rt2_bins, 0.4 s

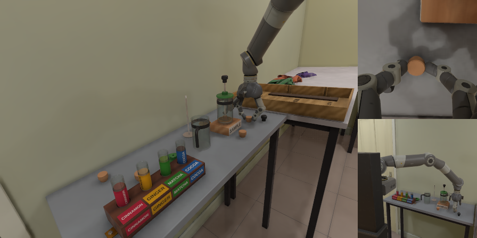R 466 -582 31, 0 0 -100, 98 -19 0, 26, tips 0 -28 175, 30 118 162, 0 21 177, -30 119 162. Base. Camera 250 297 382, 56 -75 -36, -82 -56 -10

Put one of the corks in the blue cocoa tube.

0 128 129 154 128 128 128 237 128 128 128 128 120 133 128 128 128 128 119 133 128 128 128
